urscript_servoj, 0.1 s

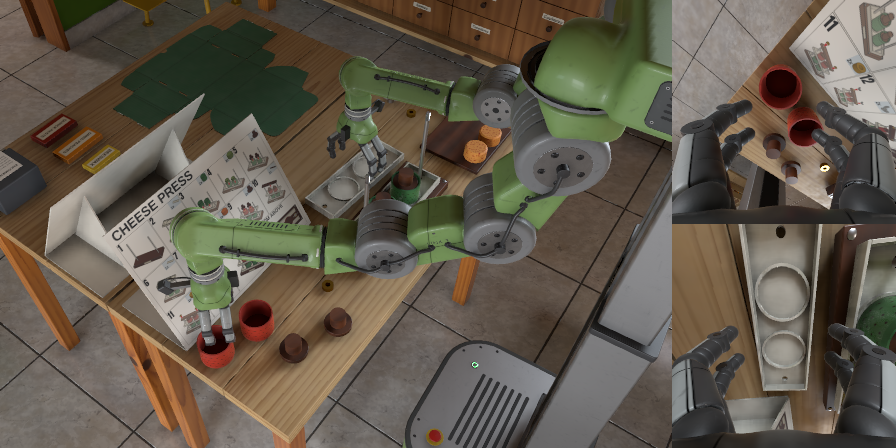R joints -8 15 26 47 34 -107 -130, 565 -128 72, 0 -1 -100, -99 13 0, 101, tips 19 -59 147, 18 58 146, -18 58 147, -18 -58 147. L joints 26 16 38 38 143 113 -112, 536 419 120, -1 -1 -100, 65 -76 0, 71, tips 19 43 147, 18 -44 147, -18 -44 146, -18 44 147. Torso joints 829. Base. Camera -14 878 1203, 35 -55 -76, -84 -54 0
servoj([-0.1431, 0.2665, 0.4581, 0.8131, 0.5865, -1.8614, -2.2728]) # right
rq_move(51) # right
set_thumb([0.019, -0.059, 0.147]) # right
set_index([0.018, 0.058, 0.146]) # right
set_middle([-0.018, 0.058, 0.147]) # right
set_ring([-0.018, -0.058, 0.147]) # right
servoj([0.4549, 0.2721, 0.6654, 0.6558, 2.5020, 1.9641, -1.9622]) # left
rq_move(111) # left
set_thumb([0.019, 0.043, 0.147]) # left
set_index([0.018, -0.044, 0.147]) # left
set_middle([-0.018, -0.044, 0.146]) # left
set_ring([-0.018, 0.044, 0.147]) # left
set_torso([0.829])
set_base([0.000, 0.000, 0.0000])

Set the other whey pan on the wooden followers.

servoj([-0.1424, 0.2636, 0.4603, 0.8152, 0.5882, -1.8642, -2.2721]) # right
set_middle([-0.018, 0.058, 0.146]) # right
set_ring([-0.018, -0.059, 0.146]) # right
servoj([0.4772, 0.3816, 0.5413, 0.5993, 2.5627, 1.8386, -1.9070]) # left
set_thumb([0.019, 0.044, 0.147]) # left
set_base([0.000, 0.000, 0.0002])
